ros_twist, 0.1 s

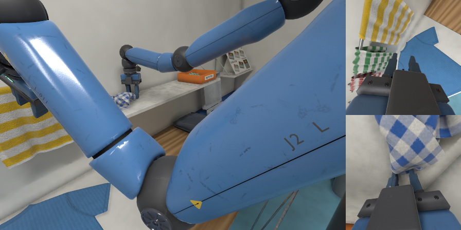R 706 -421 1154, 5 -2 -100, 98 18 5, 32. L 662 93 1298, 64 -29 -71, -74 -1 -67, 34. Base. Camera 251 339 1408, 27 -87 -41, -96 -27 -6

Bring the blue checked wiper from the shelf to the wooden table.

right_twist: {linear: {x: 0.015, y: 0.005, z: 0.000}, angular: {x: 0.00, y: 0.00, z: 0.00}}
right_gripper: {position: 0.027}
left_twist: {linear: {x: 0.000, y: 0.000, z: 0.000}, angular: {x: 0.00, y: 0.00, z: 0.00}}
left_gripper: {position: 0.034}
cmd_vel: {linear: {x: 0.000, y: 0.000}, angular: {z: -0.01}}
